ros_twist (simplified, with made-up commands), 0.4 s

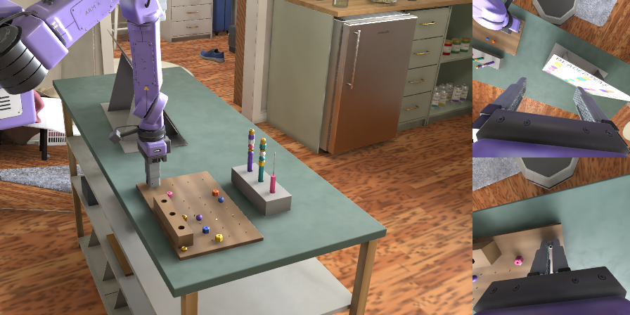R 430 -165 25, 0 0 -100, 25 97 0, 11. L 562 43 402, 0 0 -100, 0 100 0, 94. Base. Camera -214 -1241 721, 58 68 -45, 77 -64 4

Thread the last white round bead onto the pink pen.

right_twist: {linear: {x: 0.047, y: -0.063, z: 0.101}, angular: {x: 0.01, y: 0.00, z: 0.01}}
right_gripper: {position: 0.009}
left_twist: {linear: {x: 0.000, y: 0.000, z: 0.000}, angular: {x: 0.00, y: 0.00, z: 0.00}}
left_gripper: {position: 0.094}
cmd_vel: {linear: {x: 0.000, y: 0.000}, angular: {z: 0.000}}
